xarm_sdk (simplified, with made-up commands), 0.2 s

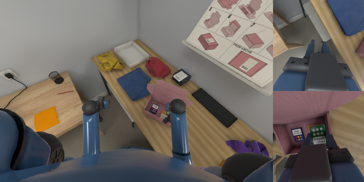R 417 -207 102, 30 -14 -94, -41 -91 1, 49. L 431 249 133, 57 0 -82, 0 -100 0, 28. Base. Camera 102 6 799, 55 5 -83, 9 -100 0
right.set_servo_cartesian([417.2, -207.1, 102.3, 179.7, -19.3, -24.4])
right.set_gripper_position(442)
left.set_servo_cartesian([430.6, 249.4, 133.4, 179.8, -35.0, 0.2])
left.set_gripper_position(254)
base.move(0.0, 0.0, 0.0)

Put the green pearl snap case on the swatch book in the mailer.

right.set_servo_cartesian([426.9, -193.1, 59.0, 179.9, -15.5, -24.1])
right.set_gripper_position(352)
left.set_servo_cartesian([430.0, 249.4, 133.8, 179.8, -35.0, 0.2])
base.move(-0.1, 0.1, 0.0)
